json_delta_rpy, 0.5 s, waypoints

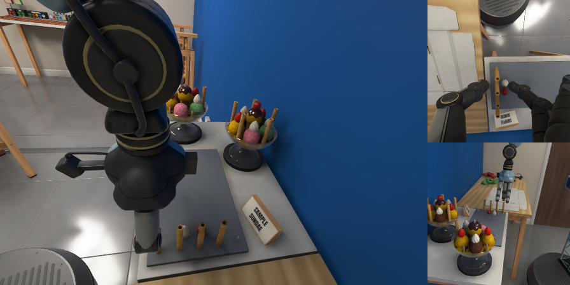R 542 -208 141, 3 5 -100, 34 94 6, 40, tips 0 -33 176, 30 125 157, 0 30 179, -30 125 157. Camera 508 -415 462, 44 68 -59, 88 -46 12

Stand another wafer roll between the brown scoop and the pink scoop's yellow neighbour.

{"arm": {"position": {"x": 0.0, "y": -0.3, "z": -36.0}, "grip": 0.17, "thumb": {"thumb_x": 0.0, "thumb_y": 7.2, "thumb_z": 0.0}, "index": {"index_x": 0.0, "index_y": 0.1, "index_z": 0.2}, "middle": {"middle_x": 0.0, "middle_y": -9.1, "middle_z": 0.0}, "ring": {"ring_x": 0.0, "ring_y": 0.1, "ring_z": -0.1}}}
